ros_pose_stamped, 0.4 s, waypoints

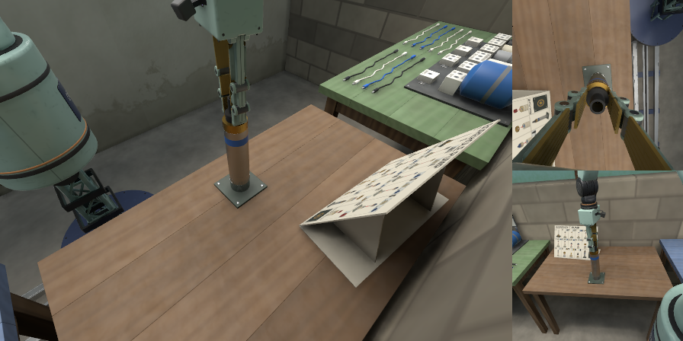R 406 -510 283, 0 0 -100, 24 97 0, 42. Camera 137 -888 584, 44 50 -74, 75 -67 0
pose: {position: {x: 0.4057, y: -0.5103, z: 0.2829}, orientation: {x: -0.119, y: -0.993, z: 0.001, w: 0.002}}
gripper: {position: 0.0416}

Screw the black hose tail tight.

pose: {position: {x: 0.4057, y: -0.5102, z: 0.2828}, orientation: {x: -0.353, y: -0.936, z: 0.000, w: 0.001}}
gripper: {position: 0.0548}
